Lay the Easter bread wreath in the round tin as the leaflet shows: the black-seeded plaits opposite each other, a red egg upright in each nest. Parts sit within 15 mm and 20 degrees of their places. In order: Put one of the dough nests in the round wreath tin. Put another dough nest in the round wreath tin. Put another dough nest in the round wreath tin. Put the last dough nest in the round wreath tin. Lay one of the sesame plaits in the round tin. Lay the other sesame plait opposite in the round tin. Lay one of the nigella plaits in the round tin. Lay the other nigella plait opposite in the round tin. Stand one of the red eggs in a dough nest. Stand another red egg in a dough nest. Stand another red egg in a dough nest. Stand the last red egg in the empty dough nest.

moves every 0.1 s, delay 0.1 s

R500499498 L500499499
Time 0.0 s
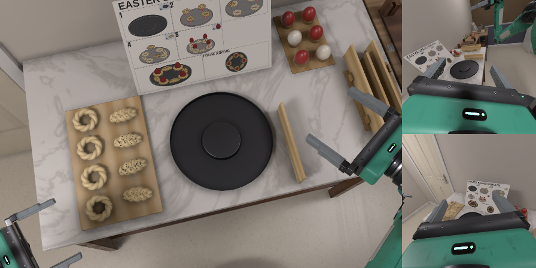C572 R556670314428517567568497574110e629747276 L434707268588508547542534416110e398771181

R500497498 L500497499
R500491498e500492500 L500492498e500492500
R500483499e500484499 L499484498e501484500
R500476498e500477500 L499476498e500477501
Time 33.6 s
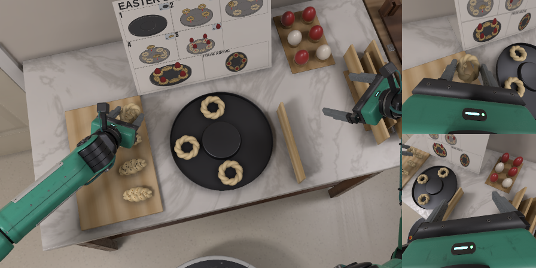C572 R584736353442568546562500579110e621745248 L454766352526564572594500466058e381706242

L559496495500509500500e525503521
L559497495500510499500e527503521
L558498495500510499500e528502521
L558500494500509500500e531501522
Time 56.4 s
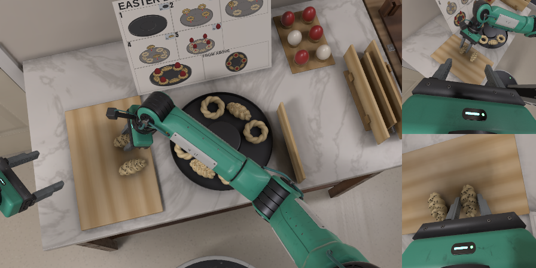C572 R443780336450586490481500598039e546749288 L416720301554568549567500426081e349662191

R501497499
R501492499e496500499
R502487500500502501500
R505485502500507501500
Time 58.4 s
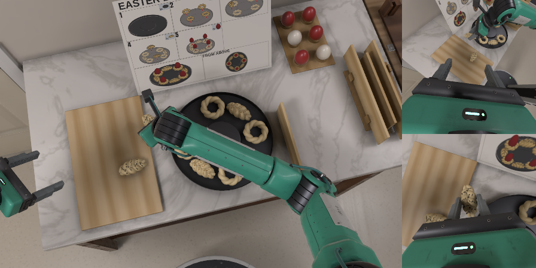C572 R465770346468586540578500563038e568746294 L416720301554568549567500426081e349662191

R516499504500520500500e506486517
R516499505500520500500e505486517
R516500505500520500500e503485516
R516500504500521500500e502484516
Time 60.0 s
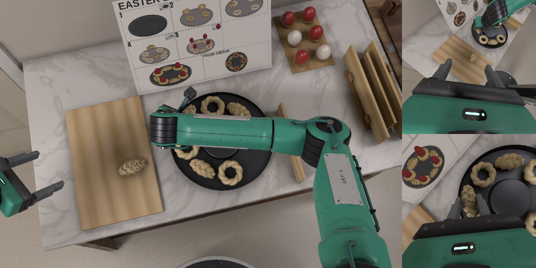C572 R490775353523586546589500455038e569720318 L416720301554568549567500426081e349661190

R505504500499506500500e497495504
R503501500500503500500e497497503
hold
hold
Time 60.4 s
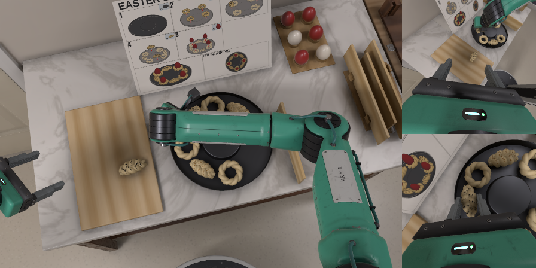C572 R491776353527586543586499448038e569718319 L416720301554568549567500426081e349662190

hold
R500503497501500501500e498499500
R499508496e497498501
R499511496e496498502
R499511497e496498502
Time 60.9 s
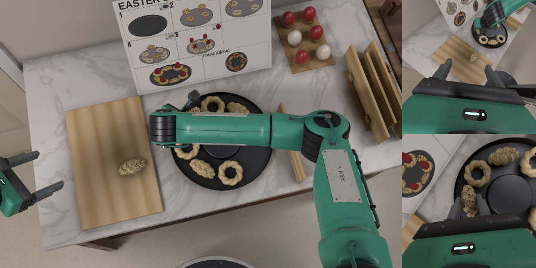C572 R491779352527586544586500448038e568718319 L416720301554568549567500426081e349662190

R500508498500499501500e497496502
R500505499500499501514e498495503
Re498497502
R501500499
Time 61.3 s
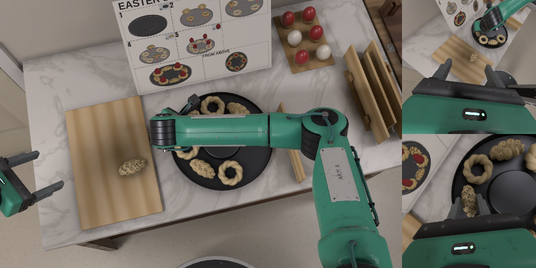C572 R490782352526586544586501449052e568716320 L416720301554568549567500426081e349662190

hold
L502500500500500500476
R502493500 L506504501499502501500
R504485501e501487507 L512511504499504502500
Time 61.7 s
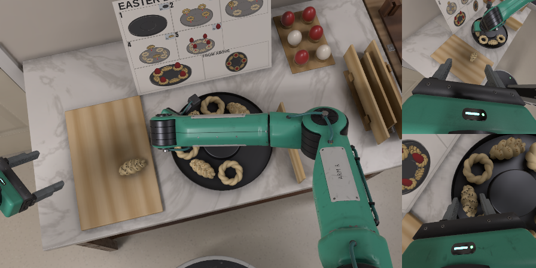C572 R491782352526586544586501449052e568716320 L416720301554568549567500426069e349662192

R512476505501497499500e511475512 L522522508498506503500
R523471510502494499500e524474510 L530531511498508503500
R535469515503491499500e538474506 L535539513497510504500
R542469517504489498500 L536542513497510505500
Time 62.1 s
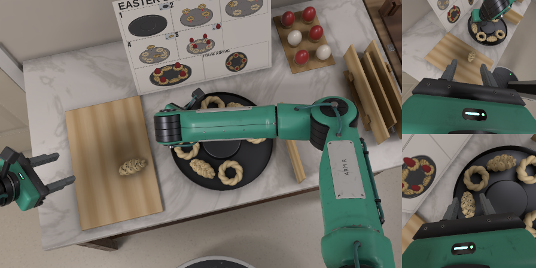C572 R497772355524585548589501454052e578705324 L426731305556571541559500419057e352665207

R545471518504488498500 L535544513497510505500
R546472518504488498500 L533546512498510504500
R545474518504488499500 L530546511498509504500
R545474518504487499500 L527545510498508504500
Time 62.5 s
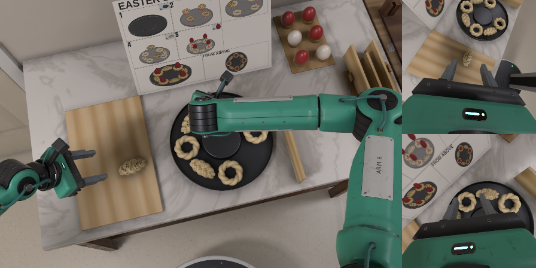C572 R513762362518582555595501468052e594698323 L438748310557576531548500412057e357671221

R547475518504487499500 L522540508499506504500e521522531
R547476517505487499500 L517533506500505503500e518517524
R547477516505488499500 L511522503500503502500
R547478516505487499500 L506514502500502501500
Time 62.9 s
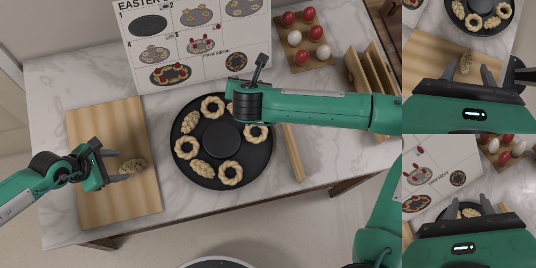C572 R535751371506577563599501489052e622685311 L449766315556580523538500408057e367681236

R547478515505487500500 L502505500
R548479515505487500500 L500501499
R548480513505487500500
R545482511504488500500
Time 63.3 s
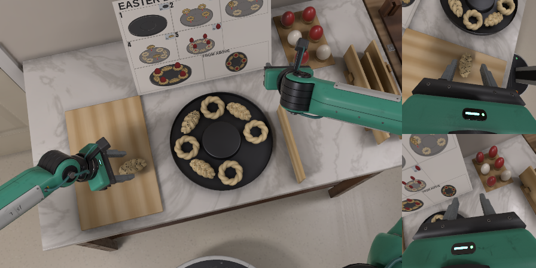C572 R555742378494573569600501508052e639675295 L450769315556580522537500407057e368682237

R539485509504490501500
R532488507503491501500
R522492503502494501500
R514495501502496500500
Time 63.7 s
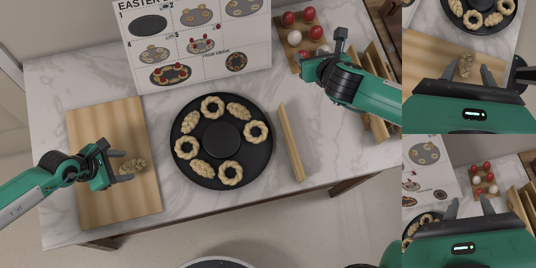C572 R571737382483569570597501523052e647670284 L450769315556580522537500407057e368682237

R505497499
R501498499
hold
hold
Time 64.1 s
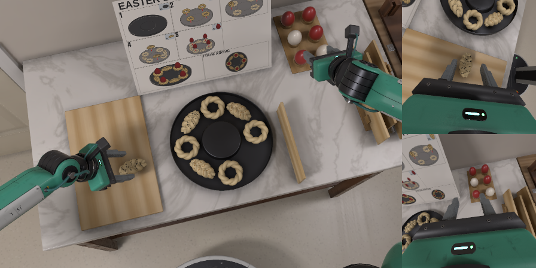C572 R573736382481568571597501525052e648669283 L450769315556580522537500407057e368682237

hold
hold
R498499498 L499499498
R497499497 L498499498
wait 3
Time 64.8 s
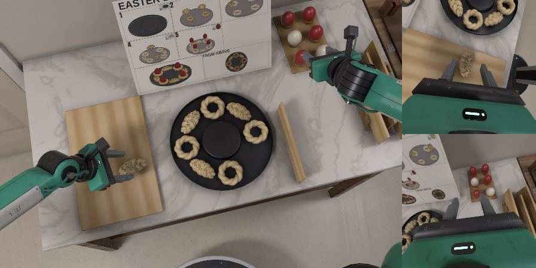C572 R572736382481568571597501525052e648669283 L449769315556580522537500407057e367682236

L501507502500499500500
L502515505
L505522506500499500500
L506524504
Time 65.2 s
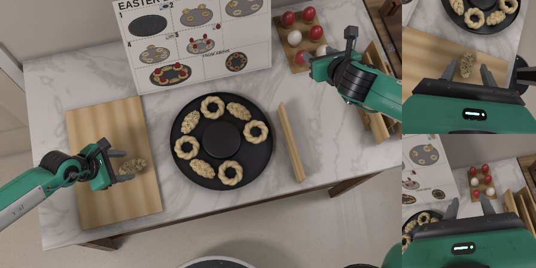C572 R572736382481568571597501525052e648669283 L450773317555580523538500407057e370686238

L504520502500499500500
L501512500
L500505499
hold
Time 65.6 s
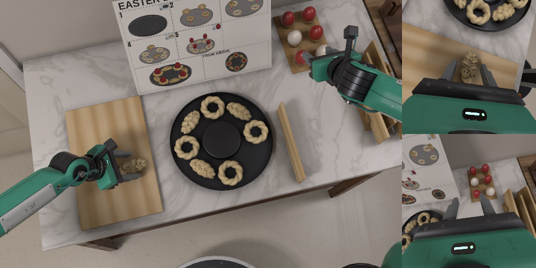C572 R572736382481568571597501525052e648669283 L452780318555580523539500408057e372691240

hold
L499499499500500500477
hold
hold
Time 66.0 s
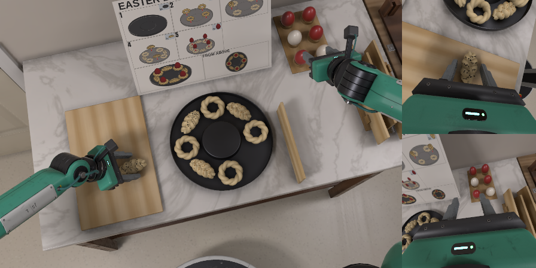C572 R572736382481568571597501525052e648669283 L452781318555580523539500408040e372691240

hold
L500498499
L500493499
L503487499500499500496
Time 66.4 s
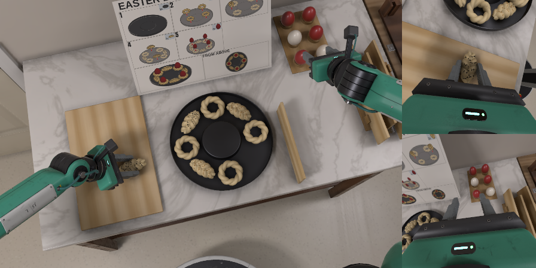C572 R572736382481568571597501525052e648669283 L452780318555580523539500408038e372690240

L512483500500497500500
L524481501500495500500e509480517
L534483503500493500500e517475526
L540487504501492500500e524474531
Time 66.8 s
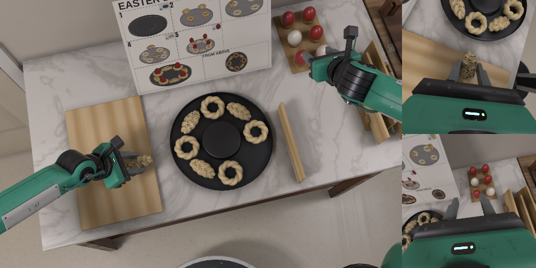C572 R572736382481568571597501525052e648669283 L461773319553580527545500411037e375682246

L542491503501492500500e529476532
L540493502500492499500e531481530
L542495502500491499500e527496523
L544496503500490500500e523516516
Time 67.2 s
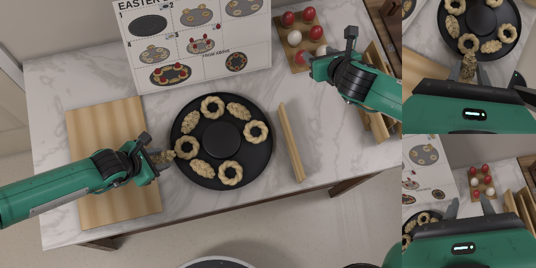C572 R572737382481568571597501525052e648669283 L478771321550580533555500417037e387674258

L548497503500489500500e524530513
L551498504500488500500e529536513
L552499505500488500500e534534514
R500499499 L552500505501488500500e539531514
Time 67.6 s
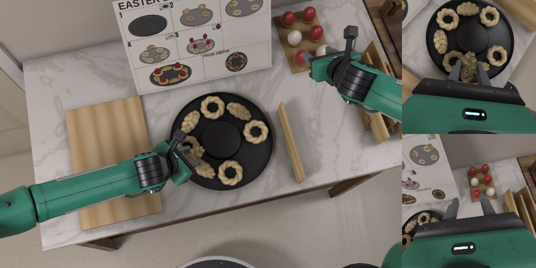C572 R572736382481568571597501525052e648669283 L500770323544580540568500427037e399687264

L551502504501489500500e542529513
L551503503501489499500e546527512
L550506503500489499500e549526510
L547507503500490500500e550523508
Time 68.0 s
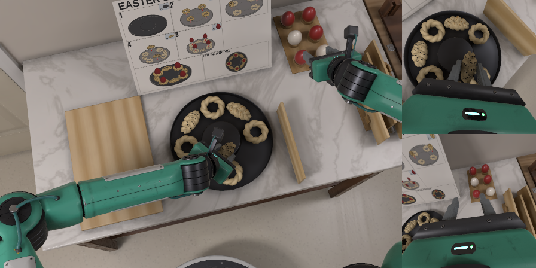C572 R572736382481568571597501525052e648669283 L521772325537580547579500439037e417699269

L540509502500491500500e545519505
L531510501501493500500
L519509501501495500500
L510506500
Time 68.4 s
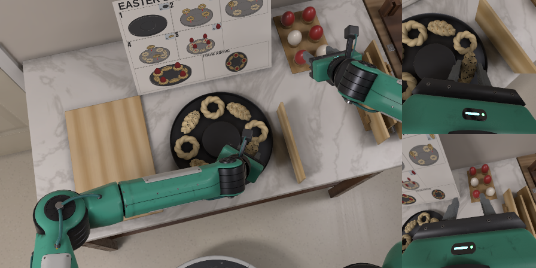C572 R572736382481568571597501525052e648669283 L535776327532580551585500447037e430704270

L504503499500499500500
hold
hold
hold
L499503497
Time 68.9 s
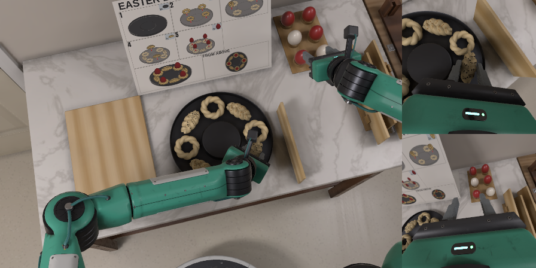C572 R572736382481568571597501525052e648669283 L537777327531580551586500448037e434707270

L500507496
L500510496
L500511496500499500500
L500509497
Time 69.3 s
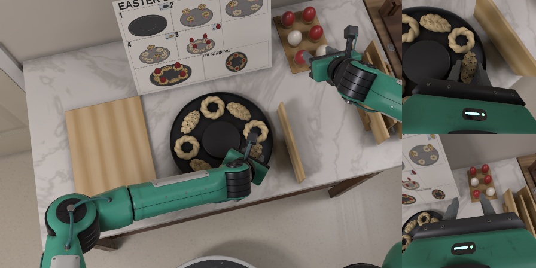C572 R572736382481568571597501525052e648669283 L537781326531580551586500448037e435708269

L500505498501500500515
hold
L499500499500500500500
L499499499
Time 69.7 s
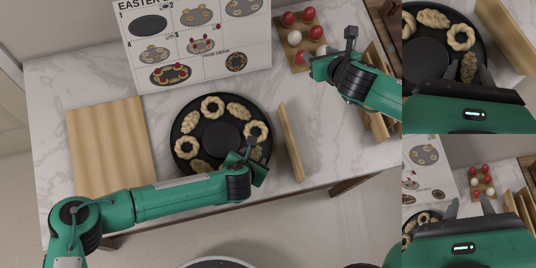C572 R572736382481568571597501525052e648669283 L537783326531580552586500449052e435711268

R500499499500500500507 L499498499
R500501502500503500500 L499492498
R500505506500506500500 L497485498
R499512512500510500500 L488475497501499500500e486485505
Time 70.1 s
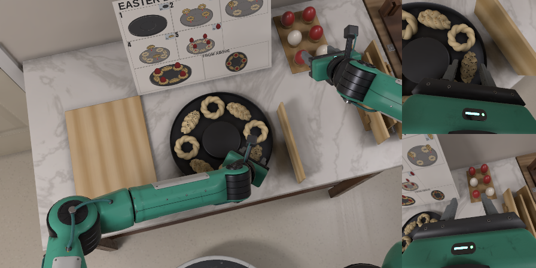C572 R572738384484568571598501521059e647670285 L536780325531580552586500449052e434709269

R501518518500515500500 L476468495501497499500e474482504
R501523521500518500500 L464468493501496499500e463483499
R501526521500519499500 L456471491501495499500e458486494
R501529521499520499500 L451474491502494499500e455485491
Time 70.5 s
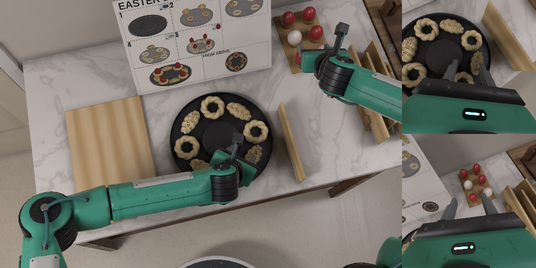C572 R573748393502569573600501497059e639677296 L523768323529579555588500453052e419702268

R501531521499519500500e469521531 L449477490502494499500
R502530518500517500500e471519526 L449479490502494499500
R502525514500514500500 L448480490502494499500
R501518508500509500500 L447481489502494500500
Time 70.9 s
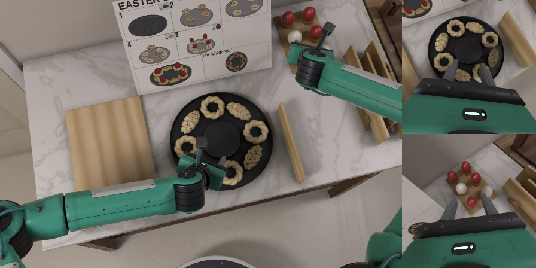C572 R574760401519570569596501473059e627685306 L501759319525576559592500461052e400697261

R500511504500505499500 L447482489502494500500
R500504501501503499500 L448483490502494499500e459487474
L447485490502494499500e460484472
R500499499500500500500 L447485489502494500500
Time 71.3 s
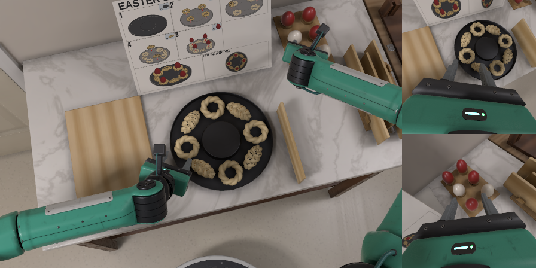C572 R574764402523569568595500468059e625688308 L479752315520574564595500470052e381692250

L447485489502494500500
L447486490502494499500e465489462
L446487490502494499500e467485461
L446487489502494500500e469484459
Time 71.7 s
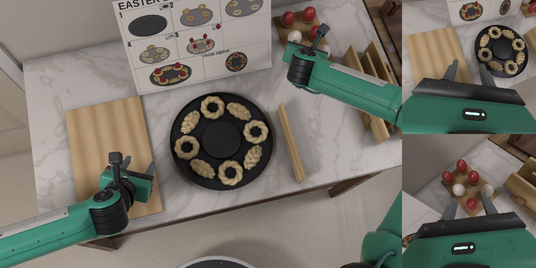C572 R574764402523569568595500468059e625688308 L456746311515572567598500478052e366686233

L447487489502494500500e473486458
L446488489502494500500e475488455
L446489489502494500500e478487455
L446489489502494500500e481486455
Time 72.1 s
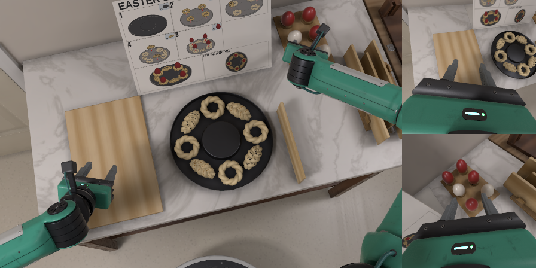C572 R574764402523569568595500468059e625688308 L434741307509570570599500487052e355681214

L448490490502494500500e484486457
L457491491502495500500
L465493493502496500500
L476495495
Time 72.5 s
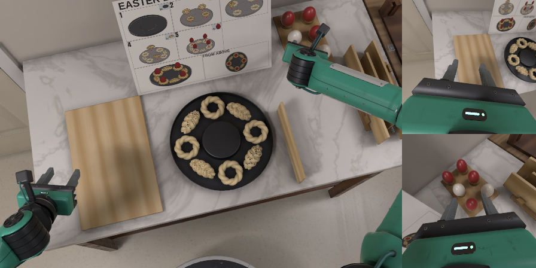C572 R574764402523569568595500468059e625688308 L415737303504568573600500494052e350677198

L484497496500498500500
hold
L498499499
hold
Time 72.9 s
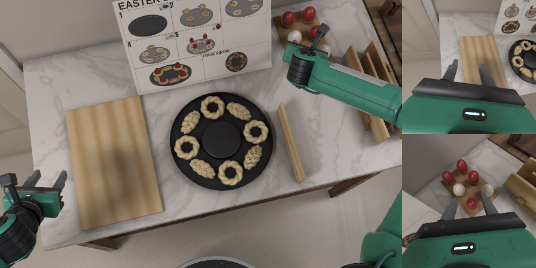C572 R574764402523569568595500468059e625688308 L411737303503568573600500496052e350676194

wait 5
R500498500
hold
hold
hold
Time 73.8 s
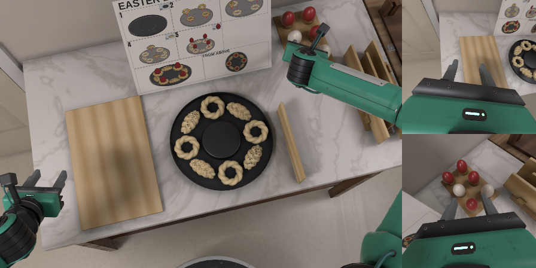C572 R574764403523569568595500468059e624688308 L411737303503568573600500496052e350676194

R501505498
R502511499
R502520500
R503525502
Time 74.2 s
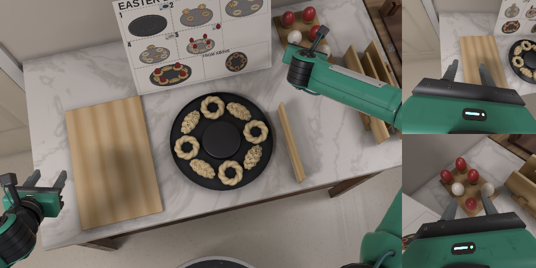C572 R574769403523569568595500468059e623690308 L411737303503568573600500496052e350676194

R502524502
R501520501
R501513500e493504504
R501507499
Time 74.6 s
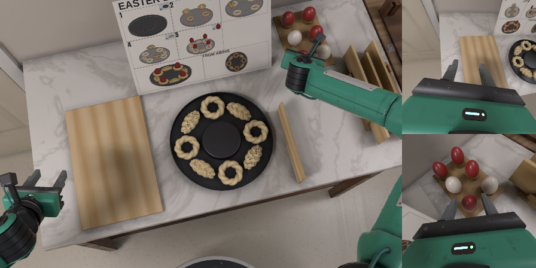C572 R575778404523570568595500468059e620693309 L411737303503568573600500496052e350676194

R499501500
R499500499
R500499499
R501499499500500500480
